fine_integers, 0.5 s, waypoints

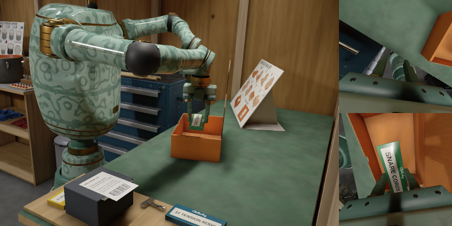R 493 -87 122, 0 -1 -100, 100 3 0, 48. L 417 220 147, 0 0 -100, 1 -100 0, 44. Base. Camera 581 -1103 450, -18 94 -29, 98 19 3
49271,-8738,12247,21873,22533,-109,4772,41725,21993,14715,31397,204,4,4429,0,0,0

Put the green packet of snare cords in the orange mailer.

49426,-7530,12112,22255,22191,-9,3809,41692,21977,14728,31389,204,5,4429,16,-14,0
